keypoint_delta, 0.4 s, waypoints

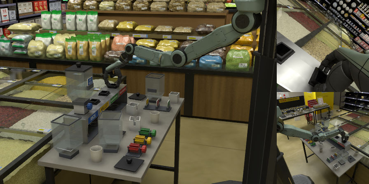R -168 635 2065, -1 100 1, -95 -1 31, 43, tips 20 23 148, 31 85 150, 9 86 150, -14 52 67. Base. Camera 1512, 0 32 95, 100 1 0

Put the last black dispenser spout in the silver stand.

R501519500486500505513500496t504532492i498483496m498484495r500500500 B500500500
